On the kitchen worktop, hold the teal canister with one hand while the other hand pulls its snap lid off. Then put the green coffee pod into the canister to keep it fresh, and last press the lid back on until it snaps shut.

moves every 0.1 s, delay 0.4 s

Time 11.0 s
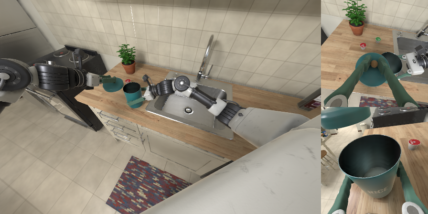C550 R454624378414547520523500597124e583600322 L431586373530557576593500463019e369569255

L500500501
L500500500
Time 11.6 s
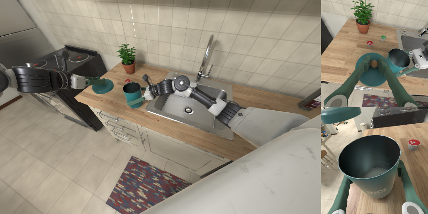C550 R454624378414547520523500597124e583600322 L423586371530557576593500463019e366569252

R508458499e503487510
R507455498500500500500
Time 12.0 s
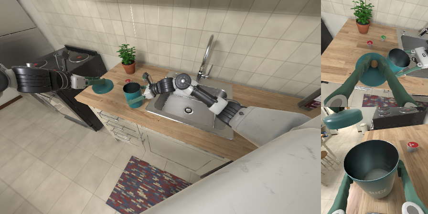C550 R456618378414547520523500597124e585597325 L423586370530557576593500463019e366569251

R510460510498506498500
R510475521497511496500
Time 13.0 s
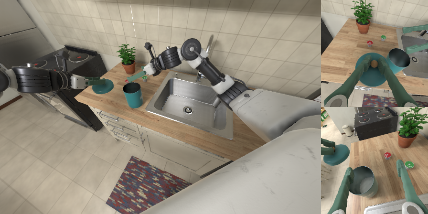C550 R466591395429557541552503585124e580579337 L423586370530557576593500463019e366569251

R509540537498513495475
R510542534498511496500
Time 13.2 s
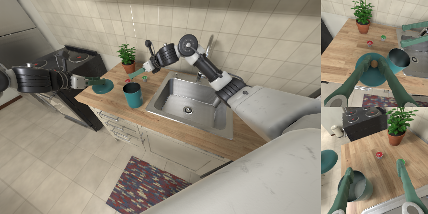C550 R468592404437561548563504578122e576576339 L423586370530557576593500463019e366569252

R509541530499510497484
R507533524499508498500
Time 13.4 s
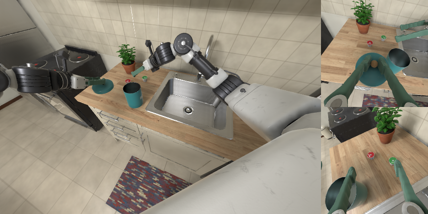C550 R470598413446565553572503569098e573575340 L423586370530557576593500463019e366569252

R505524517500506498500
R502511509
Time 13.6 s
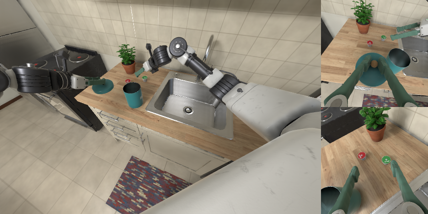C550 R472607420454568556578502562082e570576339 L423586370530557576593500463019e366569251

R501505502
hold
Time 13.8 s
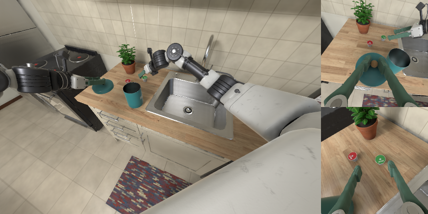C550 R474615426459570558582501557072e568576339 L423586370530557576593500463019e366569252

hold
R495508507
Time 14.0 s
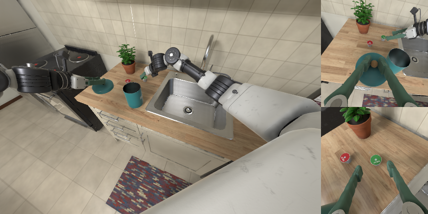C550 R475619429462571559584500554072e566576339 L423586370530557576593500463019e366569251

R491517514
R488522518
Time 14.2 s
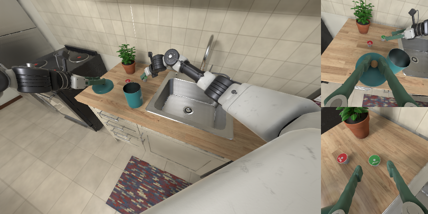C550 R475620430462571560584500554072e567576339 L423586370530557576593500463019e366569252

R487524520500500500500
R488522518
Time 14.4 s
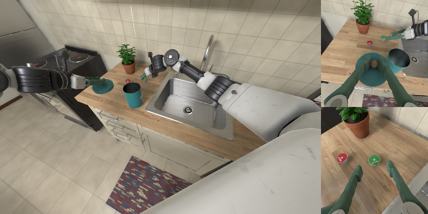C550 R475620430462571560584500554072e565576339 L423586370530557576593500463019e366569252

R490517514
R495509508
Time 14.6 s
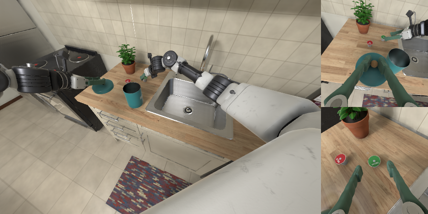C550 R473624433462571560584500554072e561575339 L423586370530557576593500463019e366569252

R498503503
hold
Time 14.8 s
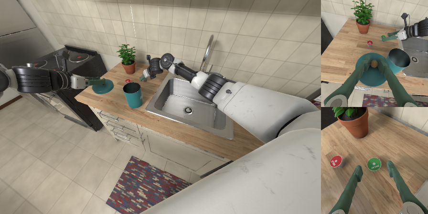C550 R470629438462571559584500554072e554573339 L423586370530557576593500463019e366569251

R500500500500500500460
R500500500500500500460
